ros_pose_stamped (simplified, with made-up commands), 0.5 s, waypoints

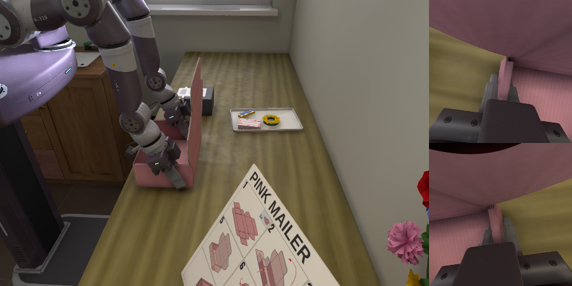R 522 -168 810, 43 0 -90, 0 -100 0, 13. L 518 73 808, 42 1 -91, 0 -100 -1, 13. Base. Camera 660 -805 1383, -5 82 -57, 100 6 -1
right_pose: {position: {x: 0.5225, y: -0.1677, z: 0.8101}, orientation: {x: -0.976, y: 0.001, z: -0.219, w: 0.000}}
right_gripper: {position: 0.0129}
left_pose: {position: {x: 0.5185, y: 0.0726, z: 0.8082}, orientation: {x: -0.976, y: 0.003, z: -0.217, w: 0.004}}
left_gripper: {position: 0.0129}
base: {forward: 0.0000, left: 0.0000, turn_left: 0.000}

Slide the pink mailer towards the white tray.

right_pose: {position: {x: 0.5223, y: -0.1677, z: 0.8047}, orientation: {x: -0.976, y: 0.002, z: -0.218, w: -0.002}}
right_gripper: {position: 0.0041}
left_pose: {position: {x: 0.5182, y: 0.0733, z: 0.8021}, orientation: {x: -0.975, y: 0.007, z: -0.221, w: 0.009}}
left_gripper: {position: 0.0038}
base: {forward: 0.0004, left: 0.0003, turn_left: 0.000}
